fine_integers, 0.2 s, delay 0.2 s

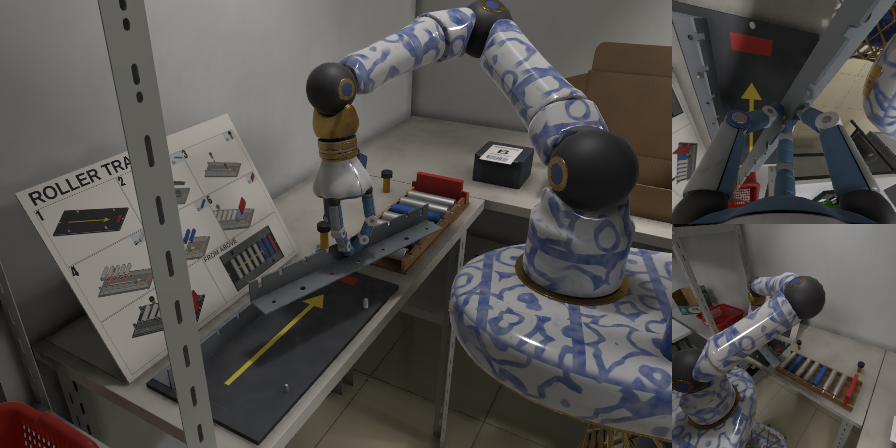R 400 23 113, -12 8 -99, -82 56 15, 0, tips 0 -8 146, 6 5 146, -5 5 146. Base. Camera 186 778 562, 26 -85 -46, -96 -29 -2
40034,2311,11330,14333,-27069,-1982,0,0,-811,14639,574,525,14605,-484,526,14647,0,0,0

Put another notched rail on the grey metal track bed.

41097,11590,11289,17838,-24736,-1792,1968,0,1248,13337,-1720,-972,12707,1835,-1066,12680,9,-4,-1
